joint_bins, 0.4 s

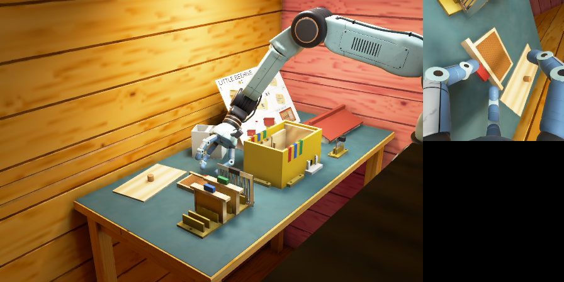R joints 12 66 74 67 57 -76, 626 54 52, 21 74 -64, 92 7 38, 71, tips 0 -34 147, 55 31 147, -29 17 146. Torso joints 314. Base. Camera 98 1192 663, 38 -84 -39, -92 -40 -3

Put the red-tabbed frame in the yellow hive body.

126 138 121 131 126 126 128 128 128 128 128 128 128 128 128 128 128 128 128 128
